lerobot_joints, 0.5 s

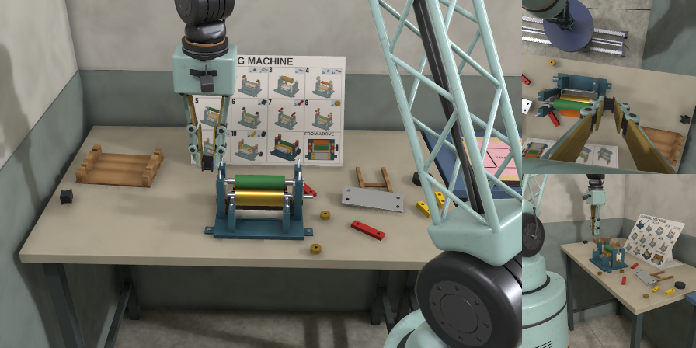R joints 50 25 117 1 37 -141, 450 -499 1013, 3 -1 -100, 100 -1 3, 24. Torso joints 98. Base. Camera 319 509 1627, 1 -84 -55, -100 -2 1
{"j1.pos": 50.3, "j2.pos": 25.4, "j3.pos": 116.5, "j4.pos": 1.4, "j5.pos": 36.8, "j6.pos": -140.9, "grip.pos": 14, "t1.pos": 97.7, "forward.pos": 0.0, "left.pos": 0.0, "turn_left.pos": 0.0}

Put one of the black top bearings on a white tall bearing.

{"j1.pos": 54.2, "j2.pos": 27.8, "j3.pos": 112.9, "j4.pos": 0.5, "j5.pos": 39.1, "j6.pos": -144.6, "grip.pos": 8, "t1.pos": 97.6, "forward.pos": 0.2, "left.pos": 0.1, "turn_left.pos": 0.0}
